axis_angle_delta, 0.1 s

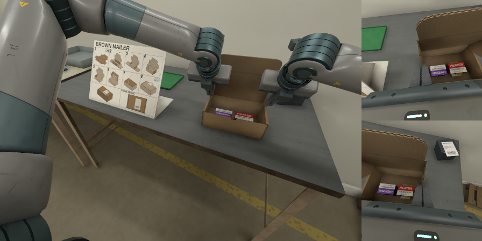R 692 -108 139, 63 0 -78, -2 -100 -1, 2. L 692 110 139, 63 1 -78, 1 -100 0, 2. Base. Head 20 39. Camera 135 30 437, 73 27 -63, 35 -94 0

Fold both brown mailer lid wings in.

right position: -1.4 -0.1 -2.7; rotation: -0.03 -1.00 0.03 14.5; gripper: 0.0
left position: -1.5 0.0 -2.7; rotation: 0.01 -1.00 -0.03 14.5; gripper: 0.0
base: 0.0 0.0 0.0
